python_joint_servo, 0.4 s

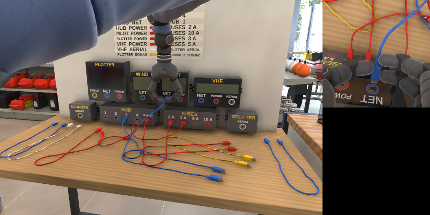R joints 116 39 -120 95 -71 14 45, 853 -288 152, 10 1 -99, -16 99 -1, 7, tips 0 -15 158, 15 13 159, -15 16 160. Torso joints 652. Base. Camera -102 -538 413, 93 26 -28, 27 -96 0
arm.servo_j([2.019, 0.680, -2.090, 1.660, -1.243, 0.238, 0.793])
arm.gripper.move(0.007)
arm.move_thumb(0.000, -0.015, 0.158)
arm.move_index(0.015, 0.013, 0.159)
arm.move_middle(-0.015, 0.016, 0.160)
torso.move(0.652)
base.move(0.000, 0.000, 0.000)

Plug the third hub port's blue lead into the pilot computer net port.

arm.servo_j([2.008, 0.673, -2.086, 1.633, -1.238, 0.245, 0.787])
arm.gripper.move(0.000)
arm.move_thumb(0.000, 0.006, 0.143)
arm.move_index(0.015, -0.004, 0.149)
arm.move_middle(-0.015, -0.005, 0.148)
base.move(0.000, 0.000, 0.001)
